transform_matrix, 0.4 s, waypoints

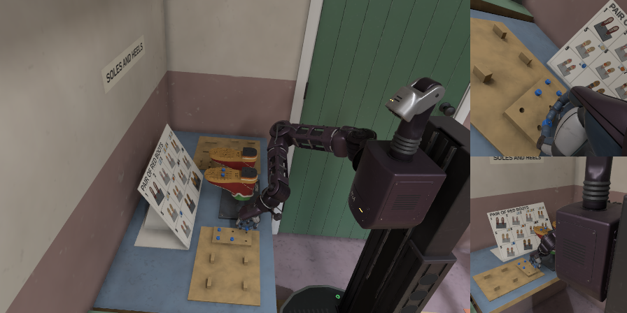R 425 -130 793, 0 0 -100, 100 -4 0, 2, tips 15 28 90, 15 49 91, 6 37 54, -9 34 49, -18 33 44. Base. Camera 585 691 1676, -10 -82 -56, -100 8 6
matrix: 0.042 0.999 0.002 0.425 0.999 -0.042 -0.003 -0.130 -0.003 0.002 -1.000 0.793; gripper: 0.002; thumb: 0.015 0.028 0.090; index: 0.015 0.049 0.091; middle: 0.006 0.037 0.054; ring: -0.009 0.034 0.049; little: -0.018 0.033 0.044
base: 0.000 0.000 0.000

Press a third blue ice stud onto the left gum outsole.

matrix: 0.234 0.972 -0.001 0.432 0.972 -0.234 -0.001 -0.138 -0.001 0.000 -1.000 0.862; gripper: 0.000; thumb: 0.016 0.034 0.088; index: 0.017 0.042 0.088; middle: 0.006 0.037 0.053; ring: -0.009 0.034 0.048; little: -0.018 0.034 0.043
